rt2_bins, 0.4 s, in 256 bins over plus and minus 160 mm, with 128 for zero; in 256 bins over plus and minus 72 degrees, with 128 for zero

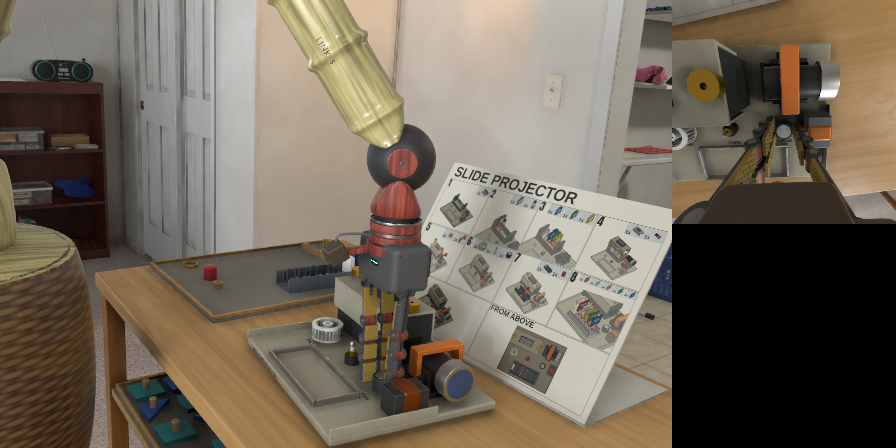R 442 -401 46, -1 0 -100, -26 -96 0, 28. Base. Camera -126 -936 435, 64 73 -24, 76 -65 5

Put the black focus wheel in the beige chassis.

0 128 128 128 128 128 128 173 128 128 128
